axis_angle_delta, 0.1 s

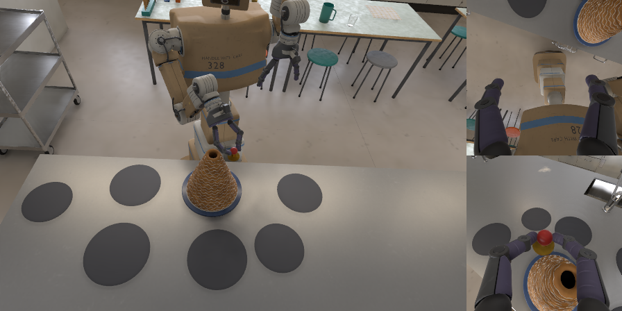R 566 -155 291, 82 18 -54, 20 -98 -1, 20, tips 0 -18 146, 0 19 146. L 399 72 412, 1 0 -100, 0 -100 0, 126, tips 0 75 146, 0 -74 147. Base. Camera 1115 -416 994, -57 28 -77, 35 93 8

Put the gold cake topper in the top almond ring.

right position: -2.7 -3.5 2.0; rotation: -0.12 0.16 -0.98 2.8; gripper: 0.5; thumb: 0.0 1.2 -0.5; index: 0.0 -2.0 -0.8
left position: 0.0 0.0 0.0
base: 0.0 0.0 0.0
